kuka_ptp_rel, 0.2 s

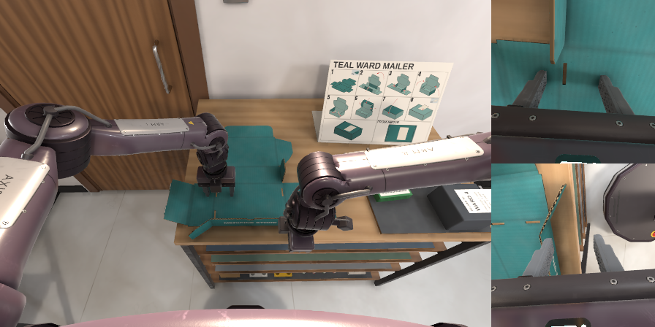R joints 88 37 -113 126 -70 -24 86, 348 -121 92, 15 0 -99, -99 0 -15, 53. L joints 82 15 -115 71 -61 1 -32, 517 86 15, 0 0 -100, 0 -100 0, 70. Torso joints 844. Base. Head 0 53. Camera 128 0 687, 60 0 -80, 0 -100 0

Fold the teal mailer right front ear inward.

R: PTP_REL {A1 -5.42, A2 2.92, A3 -1.86, A4 -0.42, A5 3.58, A6 -5.91, A7 -4.54}
L: PTP_REL {A1 0.07, A2 0.04, A3 0.03, A4 0.06, A5 -0.06, A6 0.04, A7 0.00}
